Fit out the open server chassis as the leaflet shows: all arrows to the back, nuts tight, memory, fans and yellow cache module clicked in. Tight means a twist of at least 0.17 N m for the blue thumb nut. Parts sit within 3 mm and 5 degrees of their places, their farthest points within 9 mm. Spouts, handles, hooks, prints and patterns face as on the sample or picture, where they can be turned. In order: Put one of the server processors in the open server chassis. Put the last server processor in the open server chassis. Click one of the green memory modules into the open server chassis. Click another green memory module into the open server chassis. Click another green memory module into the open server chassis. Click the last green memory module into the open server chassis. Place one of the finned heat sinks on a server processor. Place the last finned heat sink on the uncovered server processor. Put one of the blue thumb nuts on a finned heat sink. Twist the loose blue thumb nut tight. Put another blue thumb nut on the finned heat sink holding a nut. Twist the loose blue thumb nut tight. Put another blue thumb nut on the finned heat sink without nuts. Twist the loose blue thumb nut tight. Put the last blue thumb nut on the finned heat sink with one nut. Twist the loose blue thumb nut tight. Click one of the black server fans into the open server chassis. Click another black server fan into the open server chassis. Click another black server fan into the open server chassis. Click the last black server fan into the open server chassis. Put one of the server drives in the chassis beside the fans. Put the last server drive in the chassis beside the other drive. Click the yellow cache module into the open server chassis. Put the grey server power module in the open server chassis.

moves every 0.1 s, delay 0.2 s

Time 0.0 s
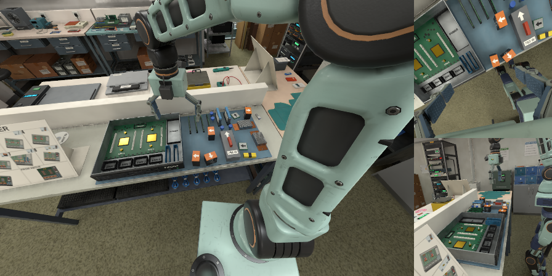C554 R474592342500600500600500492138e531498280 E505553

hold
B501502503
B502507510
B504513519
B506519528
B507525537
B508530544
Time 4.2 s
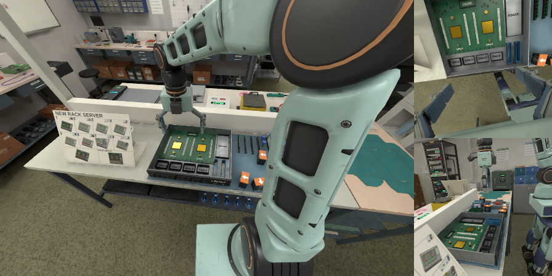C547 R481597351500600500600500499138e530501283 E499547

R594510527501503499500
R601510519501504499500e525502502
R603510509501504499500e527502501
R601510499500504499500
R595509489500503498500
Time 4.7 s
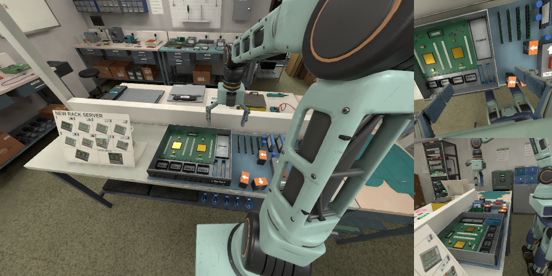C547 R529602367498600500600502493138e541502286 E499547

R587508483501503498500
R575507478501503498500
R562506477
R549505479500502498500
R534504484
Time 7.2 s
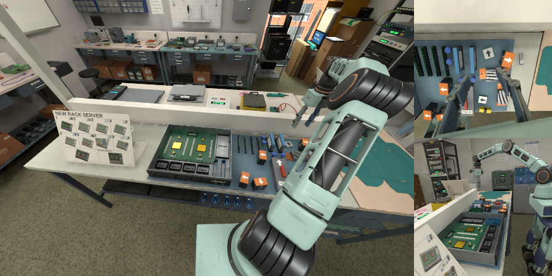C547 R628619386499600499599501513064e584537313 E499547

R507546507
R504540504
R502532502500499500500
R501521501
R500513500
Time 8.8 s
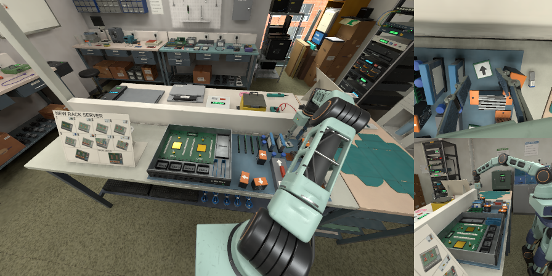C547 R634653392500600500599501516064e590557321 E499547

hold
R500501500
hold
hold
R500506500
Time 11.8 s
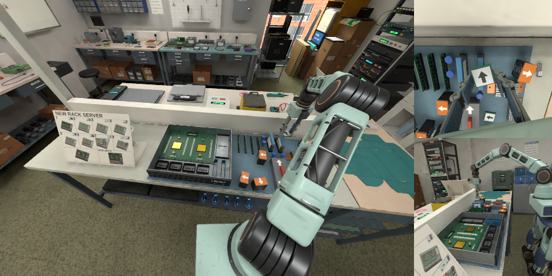C547 R617637392500600500599500513048e582540317 E499547

R446500499500503500500
R446500499500503500500
R446500499500503501500
R446500499500503501500
R446500499
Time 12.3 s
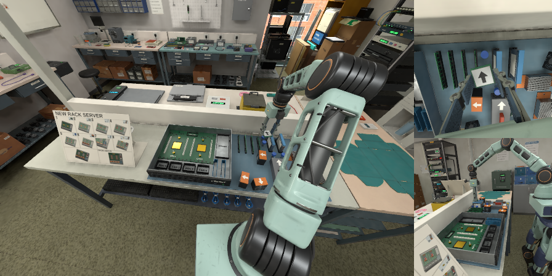C547 R588638392500600500600500508048e569529316 E499547

R446499499500502500500
R445499499500503501500
R445500499500503501500
R446500499500503500500
R445500499500503500500
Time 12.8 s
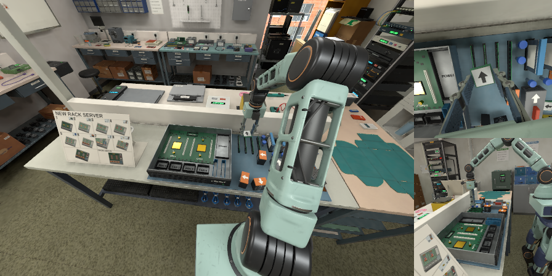C547 R558637391500600500600500503048e556523316 E499547

R445499499500502501500
R447499499500502501500e481500503
R447500499500503500500
R446500499500503500500
R445500499500502501500
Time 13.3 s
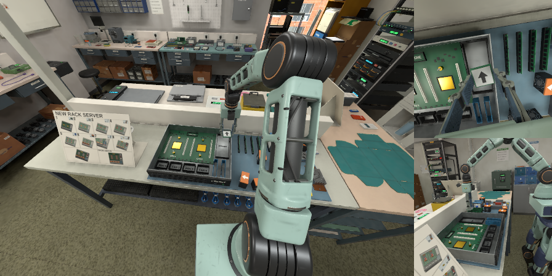C547 R529637391500600500600500498048e543521318 E499547

R446500499500502501500
R446500499500503501500
R445500499500503500500
R446500499500502500500
R446501499500502501500
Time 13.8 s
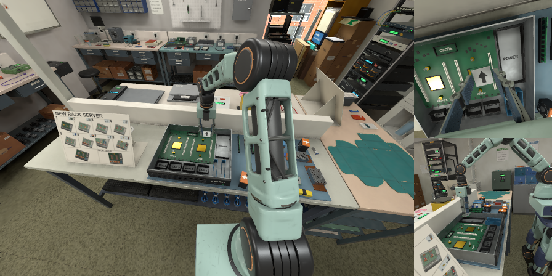C547 R499637391500600499600500492048e529523320 E499547

R447503499501503501500
R447506498
R451510499500502500500
R457515500500502500500
R465521500
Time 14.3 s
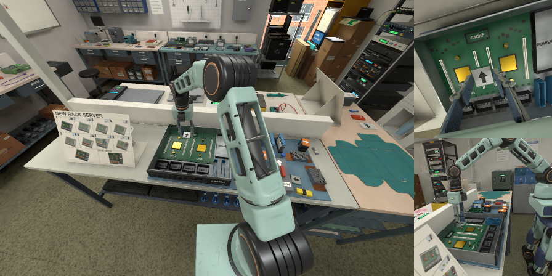C547 R470639390500600500599500488048e513530323 E499547

R473525500501501501500
R482527500
R490526500
R495520500
R498512500e500507504
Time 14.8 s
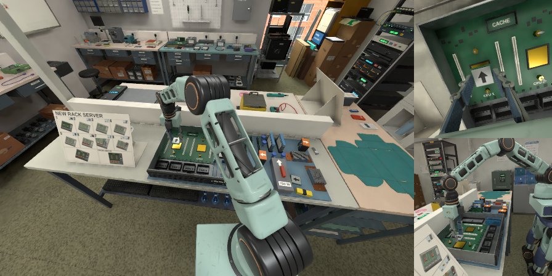C547 R455652390500600499599500486048e502542327 E499547

R500505500e502503503
Re501501501
hold
hold
R501503499
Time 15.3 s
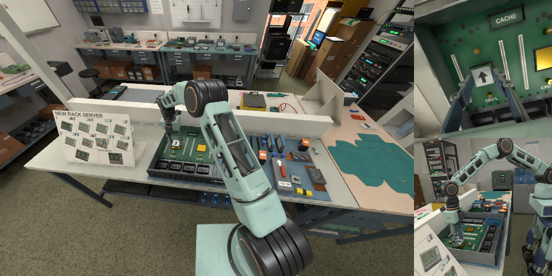C547 R454657391499600500599501486048e501545329 E499547

R501507498
R501508498
R500507499
R500504500500499500500
hold
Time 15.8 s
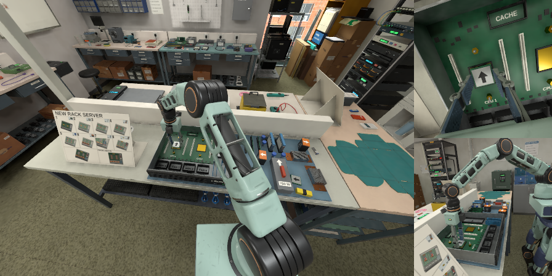C547 R454659390500600500599500486048e501546329 E499547

hold
R500502500500500500510
R500502500500500500509
hold
R500501500
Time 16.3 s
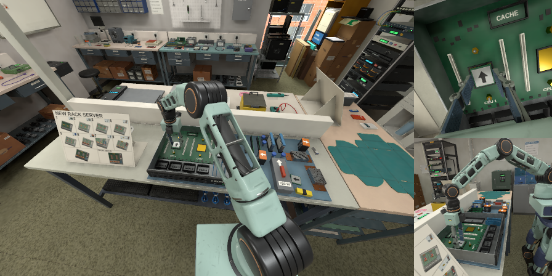C547 R454660390500600499599500487052e500546330 E499547

R500500500
R500494500
R501487500500500500506
R506476498500499500500
R513470496500498500500
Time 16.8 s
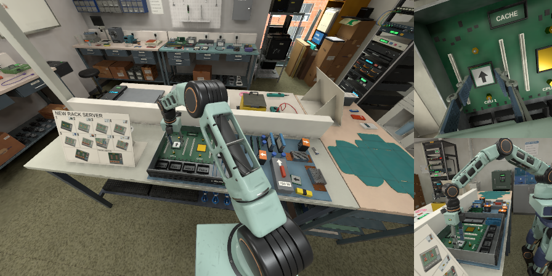C547 R454658390500600499599500487058e501546329 E499547

R521470493500496500500
R529474490500493500500
R536480488500491500500
R542485486499490500500
R547491484499489499500
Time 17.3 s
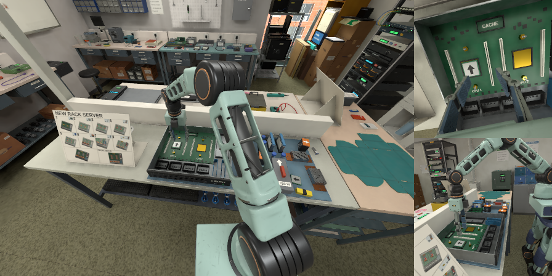C547 R465644386499600500600501495064e508533324 E499547

R550495483499488499500e532478487
R551498482499487500500
R552500483499487500500
R552500482500487499500
R552500482500487499500
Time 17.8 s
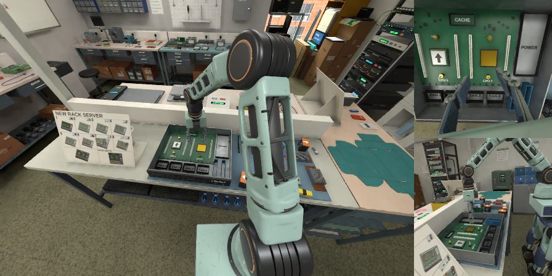C547 R491640377499600500598501518064e525520316 E499547

R552500482499487500500
R552500483499487500500
R552500482499487499500
R551500482499488499500
R552500482500488500500
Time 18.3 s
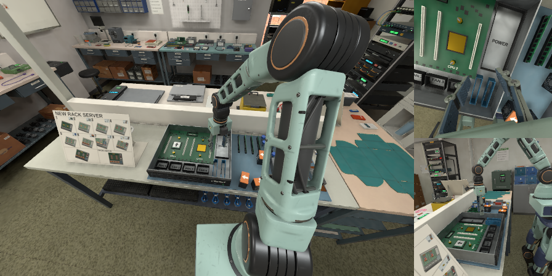C547 R519640367499600500591501541064e539512306 E499547

R552500482500487500500
R551500482499487499500
R552500482499487499500
R552500483500487499500
R552499482500487499500e522498484
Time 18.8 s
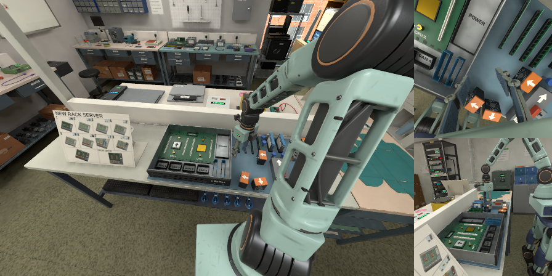C547 R547641357499600500579501562064e551508297 E499547

R552500482500487499500e522500485
R553500482499487500500
R551500482499487500500
R551500482500487499500
R552501482500487499500
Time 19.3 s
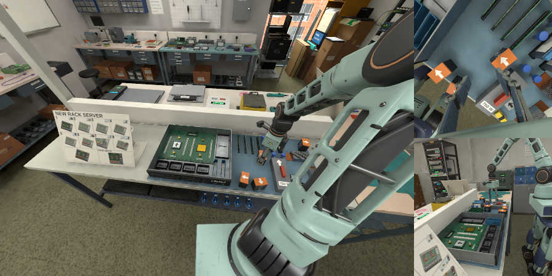C547 R575640347499600500561501579064e563507288 E499547

R552502482500487499500
R552505482500487500500
R550508482500488500500
R545513484500490499500
R538517487499492499500
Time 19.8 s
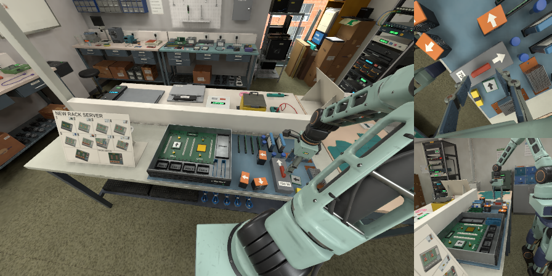C547 R603642337499600500540500592064e575510281 E499547

R526521491
R517523494500499499500
R508518497
R502511499
R500506500
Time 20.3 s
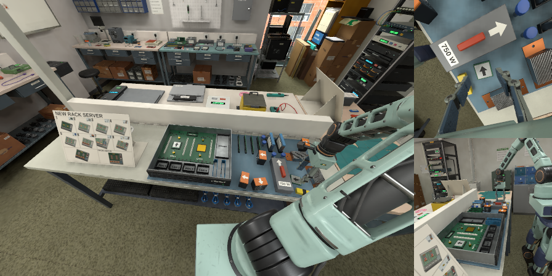C547 R619652331499600500532501595064e587518280 E499547

hold
hold
hold
R499504501
R499510501
R499515501
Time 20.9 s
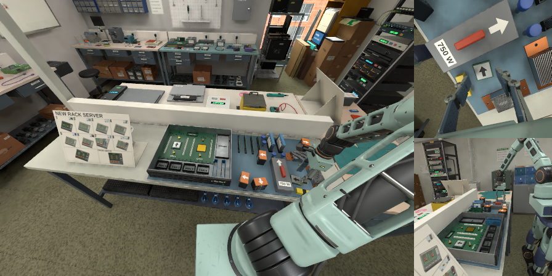C547 R619654331500600500532500595064e588519282 E499547

R499517501
R500514500
R500510500
R500505500
hold
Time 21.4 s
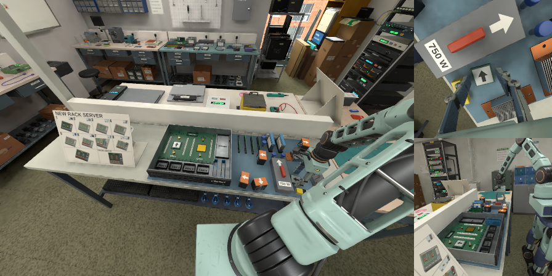C547 R618662331500600500532500595064e591523285 E499547

hold
R500500500500500500478
hold
hold
hold
hold
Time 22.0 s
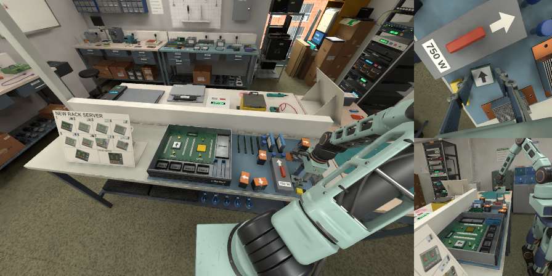C547 R618663331500600500532500595050e592523285 E499547

hold
R500499500
R499494500501500500490
R499487501
R496476502500501500500
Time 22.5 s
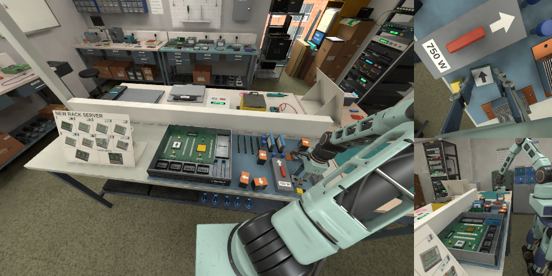C547 R618662331500600500532500595048e592523285 E499547

R492468503499502500500
R486466506500504500500
R480469508500506500500
R473475511500508501500
R467480514500511501500
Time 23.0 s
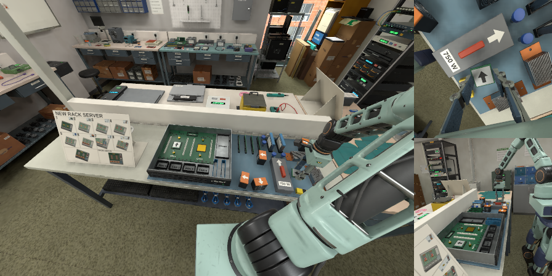C547 R614648333500600501536499593048e584516281 E499547

R462485516499513500500
R456489518500514500500
R453494520500515501500
R451498520500516501500
R451500521500516501500
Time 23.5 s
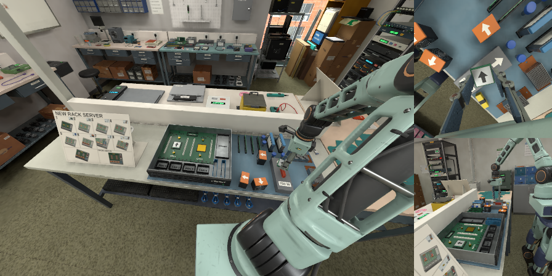C547 R594639342500600500556500583048e570509283 E499547

R452500520500516500500
R452499520500516500500e485500512
R451500521501516501500
R451500521501516501500
R450500521500517501500
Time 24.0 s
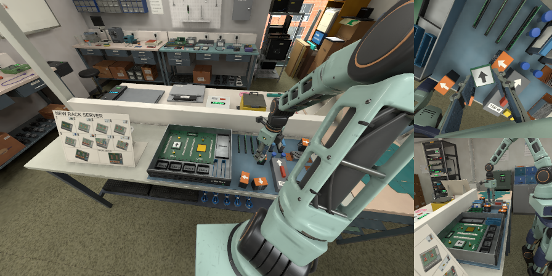C547 R567639353500600499578500562048e560507291 E499547

R451500520500517500500
R452500520500516500500
R451500520501516500500
R450500521501516501500
R450500521500516501500
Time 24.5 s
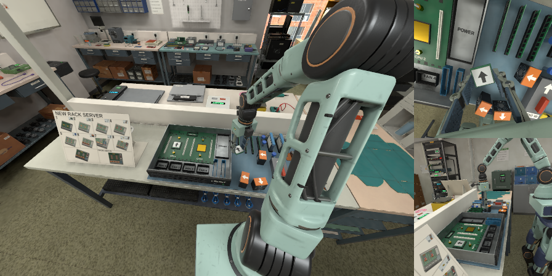C547 R541639364500600499593500535048e550509300 E499547

R452500520500516500500
R451502520501516500500
R452505520501516500500
R455509519501515501500
R459514518501513501500
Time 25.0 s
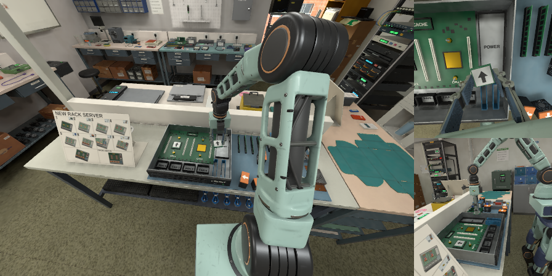C547 R514640376500600499600500506048e537514310 E499547

R466518515501510501500
R473522511501506500500
R482524507501503500500
R489524504
R496518502
